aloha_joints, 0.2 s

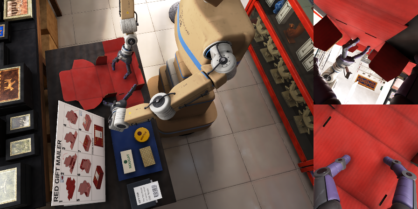R joints 92 4 -122 93 -38 -24 -134, 445 -19 18, 38 29 -88, 60 -80 0, 71, tips 0 -41 146, 0 46 146. L joints 72 20 -105 34 -36 69 -33, 468 122 50, -14 -90 -42, 89 7 -46, 126, tips 0 101 126, 0 -102 129. Torso joints 405. Base. Camera 441 700 1191, -13 -38 -92, -97 23 4
[1.250, 0.344, -1.831, 0.591, -0.631, 1.209, -0.574, 1.00, 0.000, 0.101, 0.126, 0.000, -0.102, 0.129, 1.611, 0.075, -2.134, 1.618, -0.668, -0.421, -2.335, 0.56, 0.000, -0.041, 0.146, 0.000, 0.046, 0.146, 0.405, 0.000, 0.000, 0.000]

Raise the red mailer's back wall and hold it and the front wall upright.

[1.244, 0.318, -1.815, 0.587, -0.630, 1.183, -0.560, 1.00, 0.000, 0.102, 0.126, 0.000, -0.102, 0.128, 1.598, 0.070, -2.141, 1.605, -0.665, -0.412, -2.343, 0.59, 0.000, -0.046, 0.146, 0.000, 0.045, 0.147, 0.405, 0.000, 0.000, 0.000]
